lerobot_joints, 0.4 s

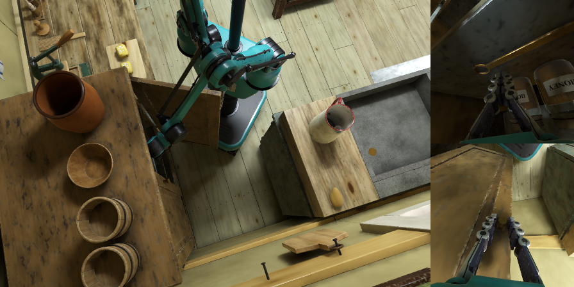R joints -59 5 162 -19 69 45, 267 59 59, 45 14 -88, -30 95 0, 25. L joints -22 50 137 28 63 -50, 654 -187 30, 26 -56 -79, 90 43 0, 0. Torso joints 158. Camera 691 275 1334, -20 -10 -97, -47 88 0
{"right_j1.pos": -59.0, "right_j2.pos": 5.5, "right_j3.pos": 162.0, "right_j4.pos": -19.4, "right_j5.pos": 69.4, "right_j6.pos": 45.0, "right_grip.pos": 21, "left_j1.pos": -21.8, "left_j2.pos": 50.4, "left_j3.pos": 136.6, "left_j4.pos": 28.2, "left_j5.pos": 63.0, "left_j6.pos": -49.9, "left_grip.pos": 0, "t1.pos": 157.7}

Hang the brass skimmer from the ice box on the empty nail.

{"right_j1.pos": -58.9, "right_j2.pos": 5.5, "right_j3.pos": 162.1, "right_j4.pos": -19.4, "right_j5.pos": 69.4, "right_j6.pos": 45.0, "right_grip.pos": 12, "left_j1.pos": -21.9, "left_j2.pos": 50.9, "left_j3.pos": 136.9, "left_j4.pos": 28.2, "left_j5.pos": 63.0, "left_j6.pos": -49.9, "left_grip.pos": 0, "t1.pos": 157.7}
